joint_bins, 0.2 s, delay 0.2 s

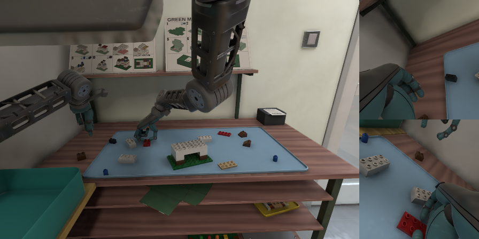R joints 31 8 -35 55 61 -69 -80, 526 -53 16, 1 0 -100, -5 100 0, 11, tips 17 28 107, 18 66 108, 6 43 74, -10 41 66. L joints -6 12 -29 118 -23 -86 55, 426 152 127, 0 0 -100, -90 -43 0, 43, tips 15 -18 124, 24 -76 126, 6 -76 125, -10 -40 66. Torso joints 479. Base. Camera -257 -168 399, 94 -5 -34, -7 -100 -3

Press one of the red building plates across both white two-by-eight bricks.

129 126 128 122 129 130 125 29 128 128 128 128 128 128 128 128 128 128 128 128 128 128 128 128 128 128 128 115 128 128 128 128 128 128 128 128 128 128 128 128 128 128 128 128
